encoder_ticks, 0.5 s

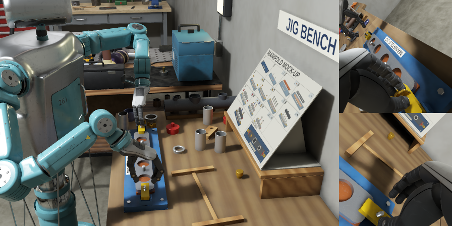R joints 40 44 -27 117 45 -83 20, 508 -239 90, 2 -2 -100, 94 34 1, 36, tips 15 21 124, 21 72 125, 4 72 125. L joints 98 63 -108 133 80 -38 -6, 358 141 75, 5 -2 -100, -24 97 -3, 8, tips 16 -33 124, 21 -55 125, 4 -58 125. Torso joints 305. Base. Camera 809 -1063 713, -24 87 -43, 97 26 -1
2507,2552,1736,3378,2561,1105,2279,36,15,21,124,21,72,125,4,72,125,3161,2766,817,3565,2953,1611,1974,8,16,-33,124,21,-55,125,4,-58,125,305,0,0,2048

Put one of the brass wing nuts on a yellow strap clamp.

2507,2551,1735,3378,2560,1105,2279,36,16,21,124,21,72,125,5,72,125,3154,2757,811,3544,2995,1616,1892,0,15,-43,120,21,-50,123,5,-52,123,305,0,0,2048
